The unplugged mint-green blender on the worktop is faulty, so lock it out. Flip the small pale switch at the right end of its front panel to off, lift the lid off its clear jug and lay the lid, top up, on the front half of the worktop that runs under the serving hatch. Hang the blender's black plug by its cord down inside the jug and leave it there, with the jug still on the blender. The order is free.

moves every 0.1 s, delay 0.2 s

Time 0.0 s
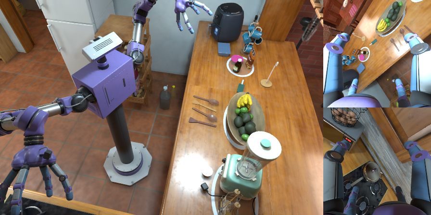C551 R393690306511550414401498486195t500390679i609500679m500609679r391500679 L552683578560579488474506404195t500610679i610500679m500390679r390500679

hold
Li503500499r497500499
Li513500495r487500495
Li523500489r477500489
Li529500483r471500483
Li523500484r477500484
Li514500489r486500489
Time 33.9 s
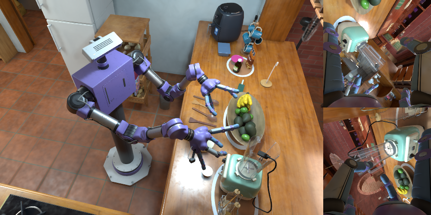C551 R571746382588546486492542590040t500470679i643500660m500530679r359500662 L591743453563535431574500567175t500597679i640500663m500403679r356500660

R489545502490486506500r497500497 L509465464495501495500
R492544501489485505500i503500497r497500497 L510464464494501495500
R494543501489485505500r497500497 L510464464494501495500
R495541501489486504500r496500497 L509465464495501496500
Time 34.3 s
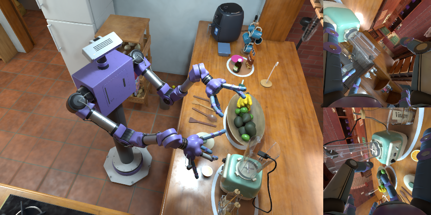C551 R564766384585553496470554579040t500471679i646500658m500530679r361500663 L595727438563526427575500566175t500597679i640500663m500403679r356500660

R495539500490487504500 L509465464495501496500
R496532501492490503500 L510465464494501495500
R497522501494493502500r495500496 L510465464494501495500
R499511500497496501500r495500496 L510465464494501496500
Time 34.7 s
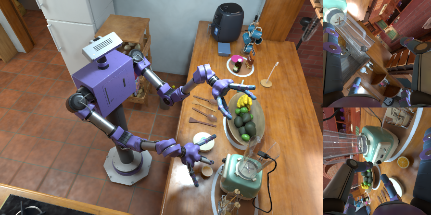C551 R561784384581558504452563561040t500471679i646500657m500530679r361500663 L599711422563517424577501564175t500597679i640500663m500403679r356500660

Rr496500496 L510464464495501496500
L510465464495501495500
Rr497500497 L510466464494501495500
Rr497500497 L511470463494501496500
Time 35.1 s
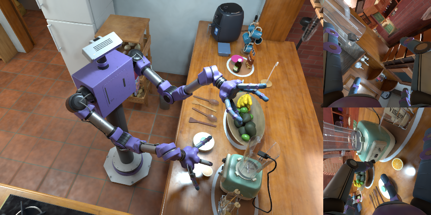C551 R561790384580560506447566553040t500471679i646500657m500530679r356500659 L604695406562507422578501562175t500597679i640500663m500403679r356500660

R500500500 L511475463495501496500
L511487463495501497500
L512499464496501497500
Rr497500497 L512510467496501497500
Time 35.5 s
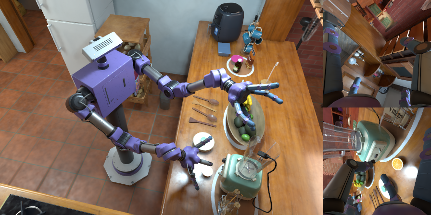C551 R561790385580560506447566554040t500471679i646500657m500530679r358500661 L608681390561498420580500561175t500597679i640500663m500403679r356500660

L511514471
L509515476498500499500
Rr497500497 L506512482498500499500
L504508491
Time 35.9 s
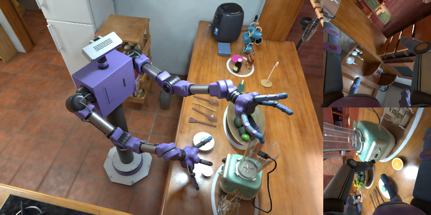C551 R561790385580560506447566554040t500471679i646500657m500530679r359500662 L612683375559491420580500559175t500597679i640500663m500403679r356500660

Rr497500497
Rr494500494
hold
hold
